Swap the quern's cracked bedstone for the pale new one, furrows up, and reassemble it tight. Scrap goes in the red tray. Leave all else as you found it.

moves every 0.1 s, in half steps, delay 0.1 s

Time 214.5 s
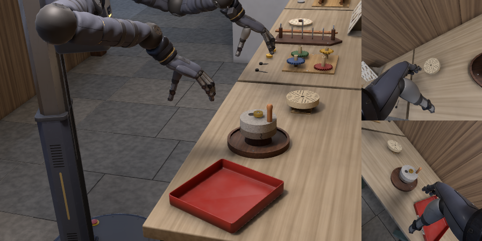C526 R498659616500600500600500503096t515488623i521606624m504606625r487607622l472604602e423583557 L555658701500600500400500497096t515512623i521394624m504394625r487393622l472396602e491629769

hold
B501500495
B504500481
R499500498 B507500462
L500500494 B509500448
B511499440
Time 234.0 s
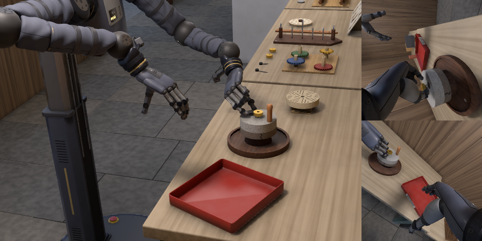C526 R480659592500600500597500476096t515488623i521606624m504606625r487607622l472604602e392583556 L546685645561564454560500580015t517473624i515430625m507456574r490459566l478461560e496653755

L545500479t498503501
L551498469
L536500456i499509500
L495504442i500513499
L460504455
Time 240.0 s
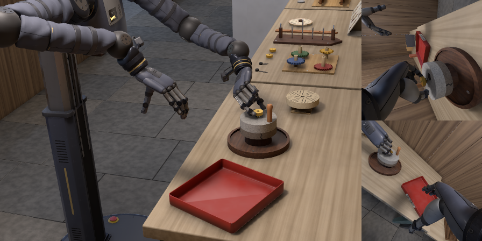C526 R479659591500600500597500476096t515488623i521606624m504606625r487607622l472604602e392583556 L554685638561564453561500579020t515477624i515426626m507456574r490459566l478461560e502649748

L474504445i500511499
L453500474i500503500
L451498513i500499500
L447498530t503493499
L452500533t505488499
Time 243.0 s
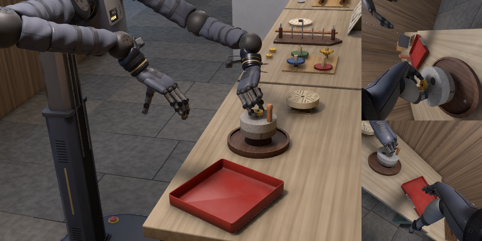C526 R480659591500600500597500476096t515488623i521606624m504606625r487607622l472604602e392583556 L549685639540587470560500580017t515476624i515433625m507456574r490459566l478461560e508641739

Lt500497500i500500501
Lt500496500i500498500
Li500498500
Lt500501500i500501500
Lt500494499i501508499r500500499l500500499
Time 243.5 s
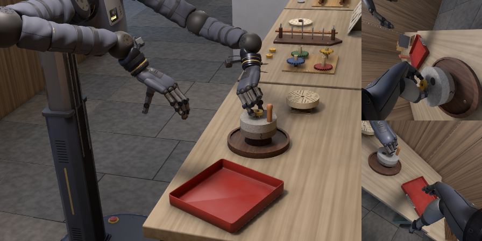C526 R480659592500600500597500476096t515488623i521606624m504606625r487607622l472604602e392583556 L549685639540587470560500580015t515474624i515431625m507456574r490459566l478461560e508641739

Lt501487497i502515497m500500497r500500497l501500497
Lt502482495i503518495
Lm500500497r500500497l501499497
Lt502482495i503517495m500500497r500500497l501499497
Lm500500497
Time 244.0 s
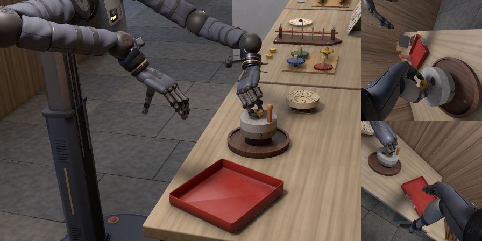C526 R480659592500600500597500476096t515488623i521606624m504606625r487607622l472604602e392583556 L549685639540587470560500580012t515473624i516434625m507456570r490460562l479460556e508641739

Lm500500497r500500497l500500498
Lm500500497l500500498
L500494500m500500497r500499497l500500498
L500486500
L500480500m500500497r500499498l500499498
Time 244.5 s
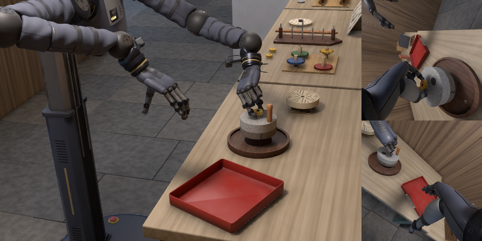C526 R480659592500600500597500476096t515488623i521606624m504606625r487607622l472604602e392583556 L549683638540587470560500580013t515473624i517434625m507456565r490459558l479460553e509640739

L499476502
L501476503t503482495m500499498r499499498
L502480501
L500490500
L500496500
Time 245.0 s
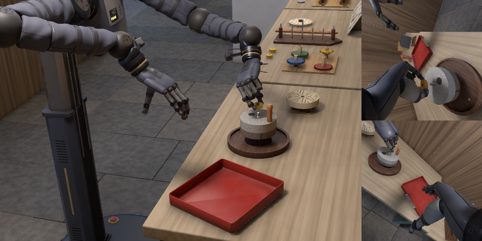C526 R480659592500600500597500476096t515488623i521606624m504606625r487607622l472604602e392583556 L549678639540587470560500580013t516473624i517434625m507455563r490458556l478459551e510638740

hold
hold
L508502517
L519504534
L530506553
L540508570
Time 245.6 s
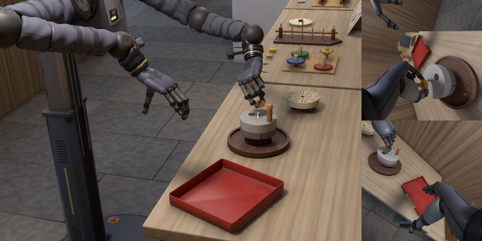C526 R480659591500600500597500476096t515488623i521606624m504606625r487607622l472604602e392583556 L553679645540587470560500580013t516473624i517434625m507455563r490458556l478459551e510638744

L547508581
L548512587
L546522583
L543536573
L530556553
